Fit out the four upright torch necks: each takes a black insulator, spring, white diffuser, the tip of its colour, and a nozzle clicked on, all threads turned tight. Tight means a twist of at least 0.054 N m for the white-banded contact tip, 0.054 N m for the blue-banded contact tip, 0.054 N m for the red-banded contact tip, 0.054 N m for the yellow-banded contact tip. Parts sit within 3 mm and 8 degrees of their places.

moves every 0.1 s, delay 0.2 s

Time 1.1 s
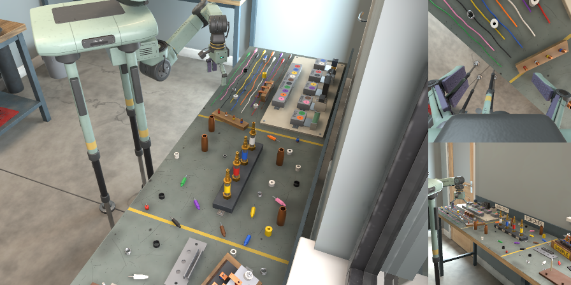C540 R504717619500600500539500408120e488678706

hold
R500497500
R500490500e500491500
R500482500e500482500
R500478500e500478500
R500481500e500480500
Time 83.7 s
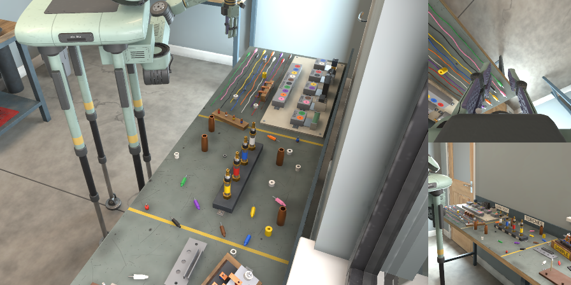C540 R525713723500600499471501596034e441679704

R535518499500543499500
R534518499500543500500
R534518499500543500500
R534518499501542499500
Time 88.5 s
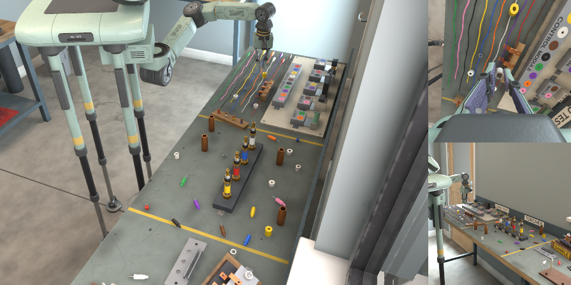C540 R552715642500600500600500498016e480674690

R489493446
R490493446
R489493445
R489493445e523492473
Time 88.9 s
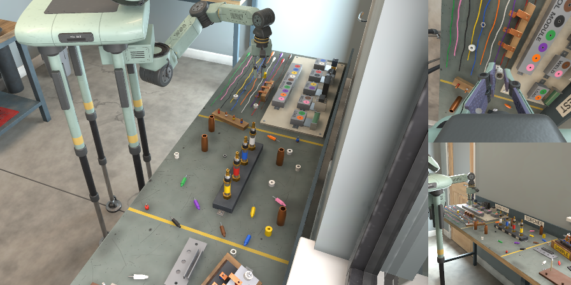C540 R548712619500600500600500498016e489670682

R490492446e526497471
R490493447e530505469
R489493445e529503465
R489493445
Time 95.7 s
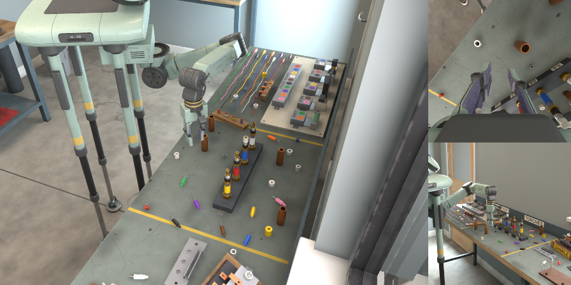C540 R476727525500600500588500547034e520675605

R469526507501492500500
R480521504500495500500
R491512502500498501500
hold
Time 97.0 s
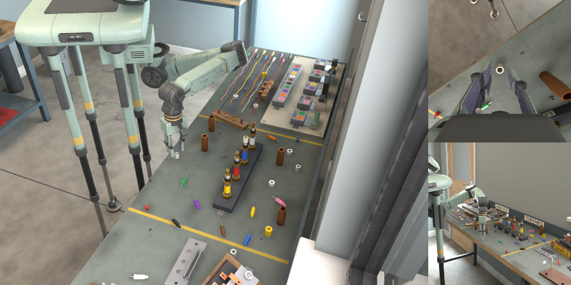C540 R464743528500600500583500556034e520679599

R500504500
R500501500
hold
hold
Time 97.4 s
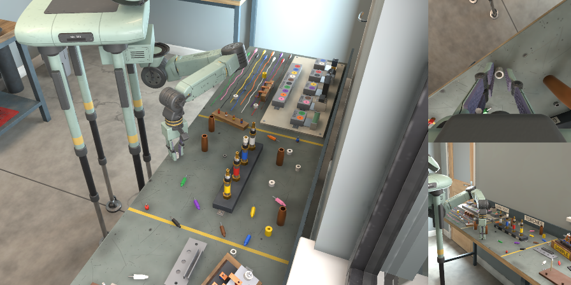C540 R464745528500600500583500556017e521680599

R500485500
R501469499500500500495
R509458494e496487504
R519456488e496488503
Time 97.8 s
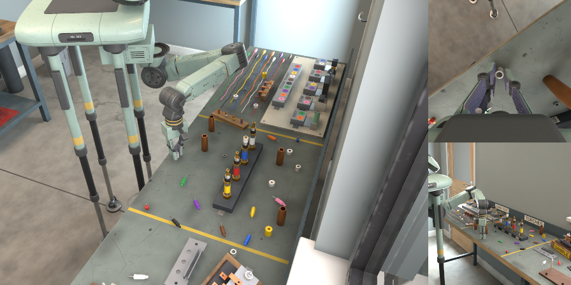C540 R464739528500600500583500556016e520678600

R530462481500500500500e497492500
R538469475
R542475473
R543477472
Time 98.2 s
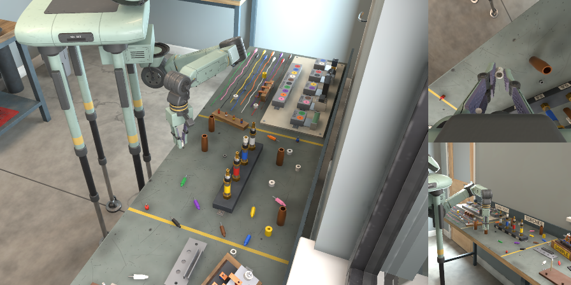C540 R476722521499600500583501556016e518674600

R544476472
R543477472
R544476472
R544476471
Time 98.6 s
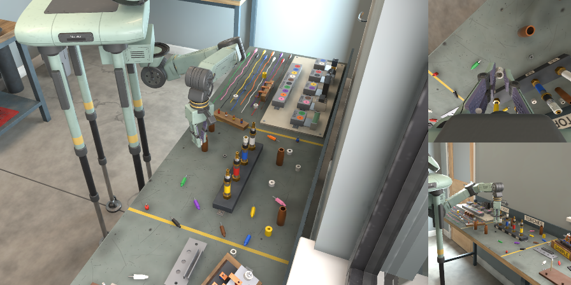C540 R492713511499600500583501556016e516673594

R543477471
R541478473
R535481477
R527486483
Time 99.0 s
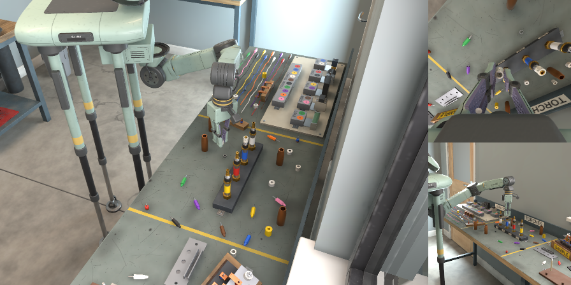C540 R511703499499600500583501556016e510671583

R515493490
R505498497
hold
R500500500
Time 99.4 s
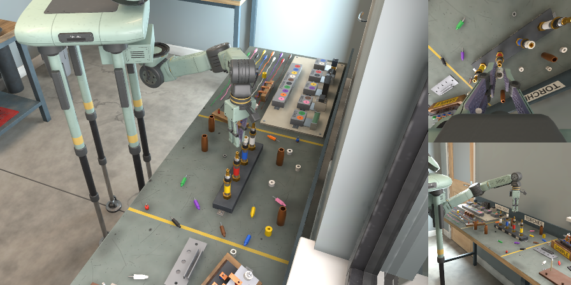C540 R520698493499600500583501556016e506670576

R500501500
R499508501496500497500
R498516502493500495500
R498519503491500495500
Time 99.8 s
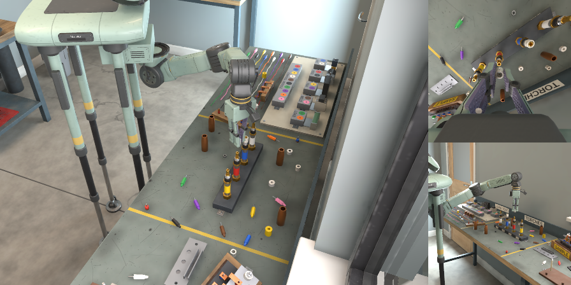C540 R520699493500600499583500556016e508670579

R498519502491500495500
R499514502
R499509500
R501505497
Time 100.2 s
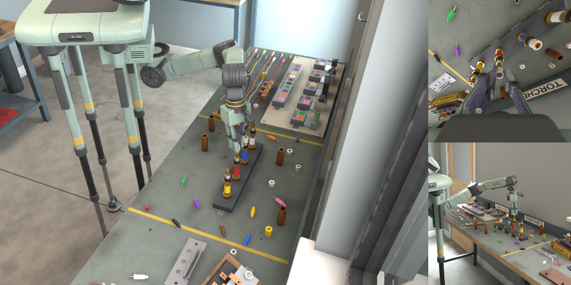C540 R519707494509599487583500556016e514672589

R503503496502500502500
R503503496508500505500
R502502497512500508500
R501502498508500505500
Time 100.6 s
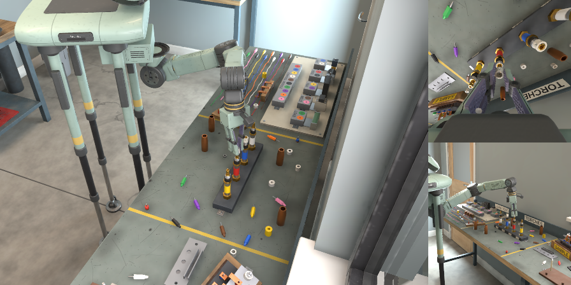C540 R520708493504600493583501556016e513673584

hold
hold
R500503500
R500507500
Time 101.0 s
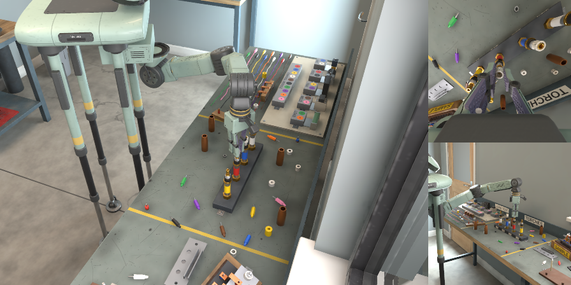C540 R520709493500600500583500556016e510674579

R500509500
R500508500
R500506500
R500503500
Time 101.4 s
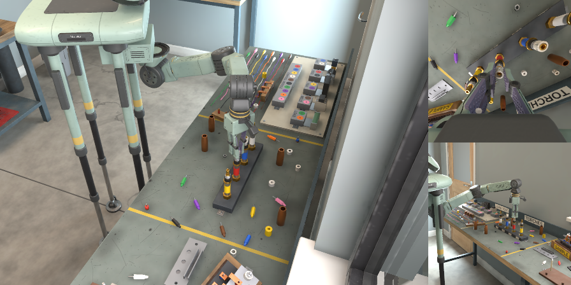C540 R520712493500600499583500556016e511675580

hold
hold
R500501499500500500510
R500501499500500500508
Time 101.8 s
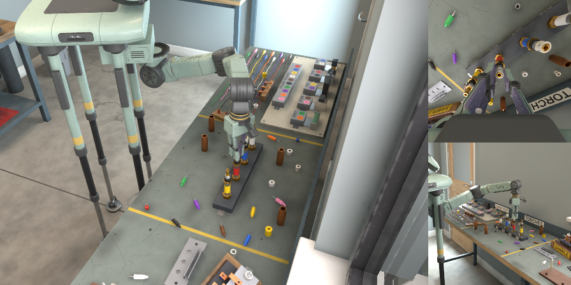C540 R520713493500600499583500556016e512676580

R500500500
hold
R500498500500500500510
R500489500
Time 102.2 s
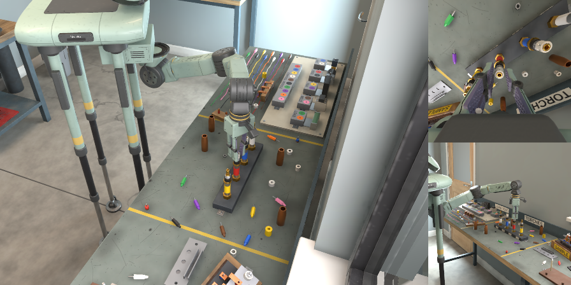C540 R520713493500600500583500556024e512676580

R499480500
R499477500
R500480500
R501488500
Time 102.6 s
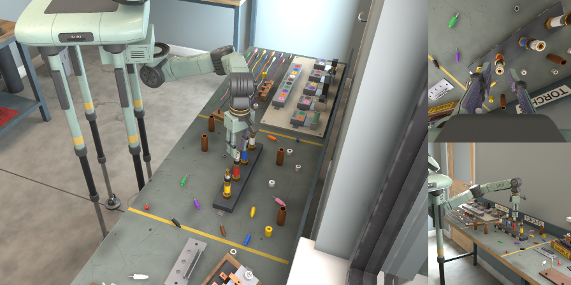C540 R520706493500600499583501556034e509673578

hold
R500500500
hold
hold
B499497500
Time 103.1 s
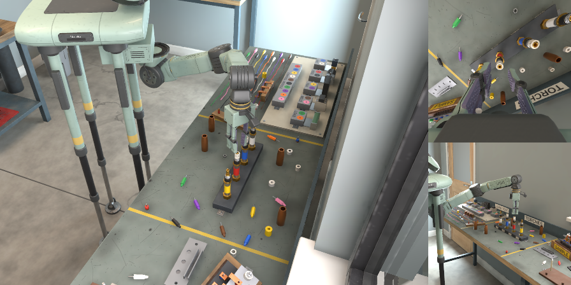C540 R520703493500600500583500556034e508671578

B498491500
B497485499
B495480499
B493475499
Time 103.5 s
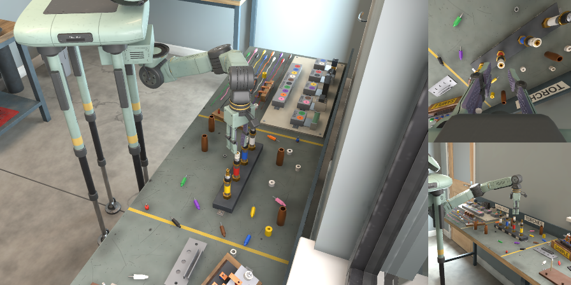C540 R519703488500600499583500556034e508671574

B492470500
B492465499
B491462499
B490461499
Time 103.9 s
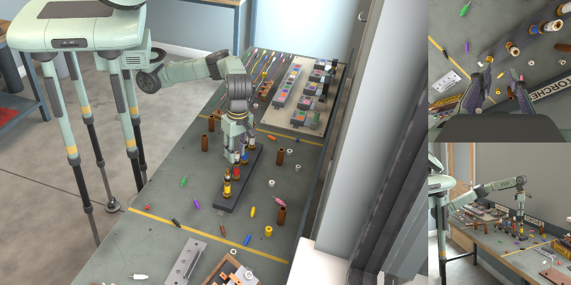C540 R517703476500600499583500555034e505671561

B490459499
B490459499
B489457499
B489459499
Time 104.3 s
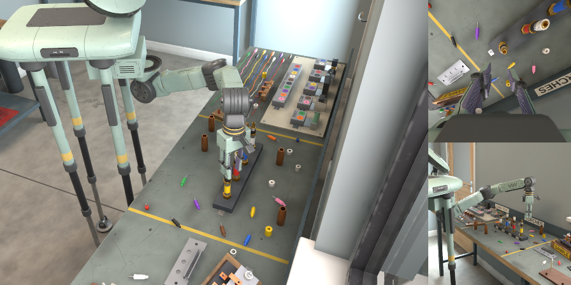C540 R513703456500600500583500555034e502671543

B490461499
B491464499
B492467499
B493471499
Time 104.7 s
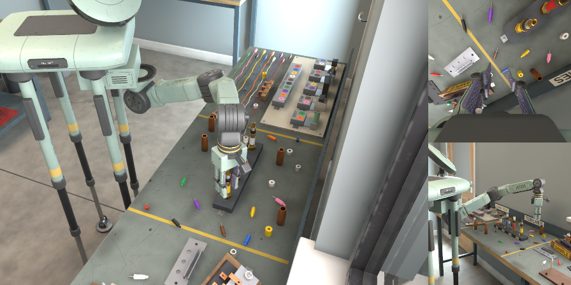C540 R510703440500600500584500555034e499671525

B494476499
B496482499
B497487500
B498493500
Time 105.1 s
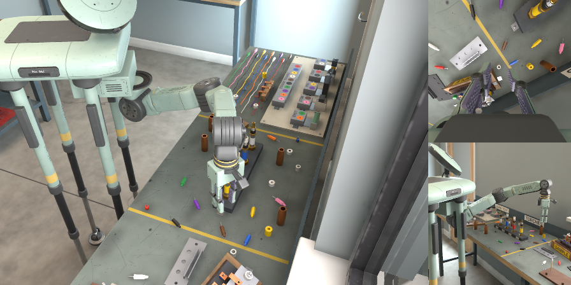C540 R508703429500600500584500555034e497671514

hold
hold
hold
hold
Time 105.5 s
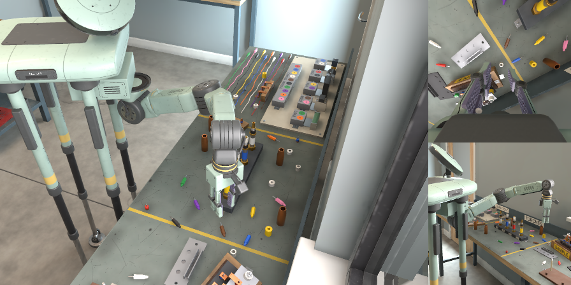C540 R508703428500600500584500555034e497671512

hold
hold
R504508495500502500500
R509518490500505500500
R512529486500516500500
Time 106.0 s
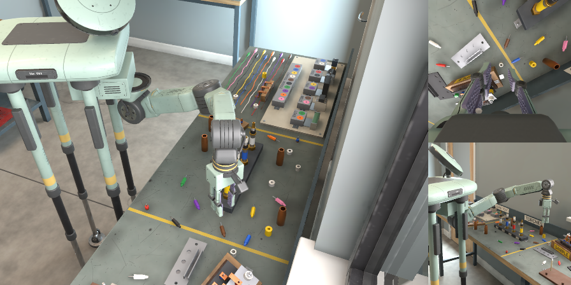C540 R508703427500600499584500554034e497672512

R512534484500527500500
R511539486500535500500
R509542489500540500500
R506542494500540499500
